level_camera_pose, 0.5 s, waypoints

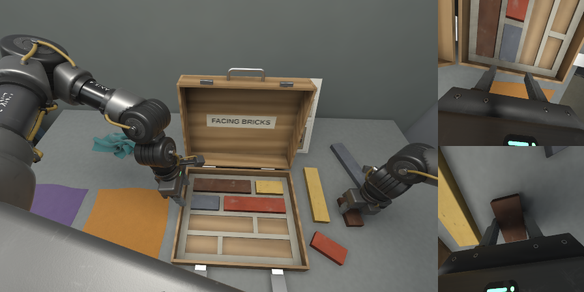R 451 690 266, 0 100 0, 100 0 -2, 50. L -108 588 284, 19 98 -2, -5 -1 -100, 60. Base. Head 17 52. Camera 707, 0 78 62, 100 0 0
R613672316500600500600500498050 L473647321519598498495499400060 B500500500 E500500

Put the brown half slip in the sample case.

R612661316500600500600500500040 E499500
